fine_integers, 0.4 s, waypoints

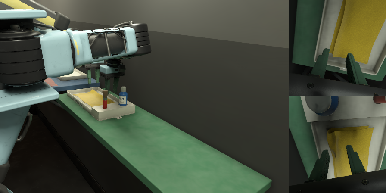R 490 123 80, 0 9 -100, -99 -15 -1, 35. L 496 318 78, 0 -9 -100, -100 -2 0, 34. Base. Camera -34 -761 401, 60 73 -32, 78 -62 7
48952,12272,8021,-23300,20123,917,3479,49579,31757,7783,21961,-21490,993,3449,0,0,0

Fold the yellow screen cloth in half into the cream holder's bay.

44396,12166,14804,-24054,19321,899,3479,44783,31800,14826,21943,-21483,960,3449,0,0,-1
